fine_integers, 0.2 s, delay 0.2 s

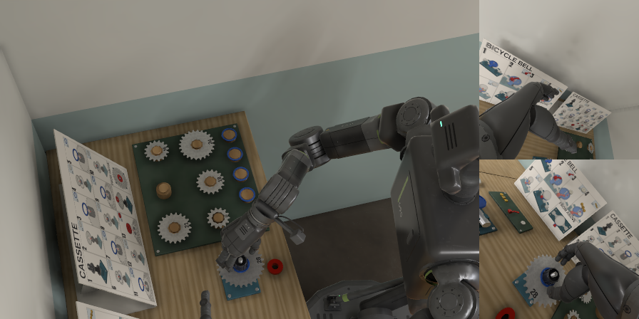R 432 -16 142, 3 0 -100, 83 56 2, 53, tips 15 13 125, 24 81 126, 6 81 126, -10 40 66, -22 39 59. L 554 217 415, 34 -88 -34, -80 -46 39, 96, tips 15 12 123, 21 -106 124, 4 -106 125, -13 -107 122, -28 -104 102. Base. Camera 468 662 1703, -2 -52 -85, -100 2 1
43241,-1643,14195,14567,27523,185,5322,1501,1292,12475,2417,8114,12562,617,8114,12590,-956,4044,6552,-2158,3944,5905,55363,21724,41465,18997,-7783,9854,9600,1502,1196,12309,2112,-10565,12424,399,-10618,12530,-1257,-10690,12154,-2816,-10437,10222,0,0,0

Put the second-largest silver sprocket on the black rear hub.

44948,-8613,16554,15368,27191,94,9600,1492,-1134,12293,2322,10465,12479,622,10540,12505,-956,4044,6565,-2142,3945,5911,55372,21706,41461,19008,-7800,9861,9600,1501,1194,12310,2112,-10562,12425,399,-10616,12531,-1257,-10692,12153,-2816,-10435,10223,-10,17,1
